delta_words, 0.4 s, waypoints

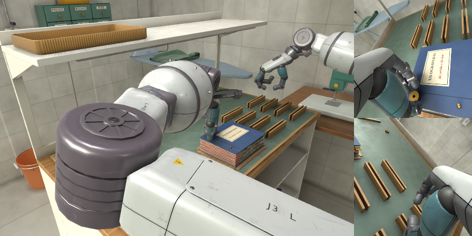R 415 393 1108, 0 100 0, -97 0 25, 14, tips 24 34 133, 26 82 135, 9 54 93. L 106 428 778, 0 100 0, -18 0 -98, 26, tips 22 -34 152, 34 -81 154, 8 -79 153. Base. Camera 519, -1 43 90, 100 2 0

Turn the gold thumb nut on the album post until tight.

R right 0 open 1t500500500i500500500m500500500 L near 1 ccw 35 open 1t499500501i500499500m501497501 B500500500
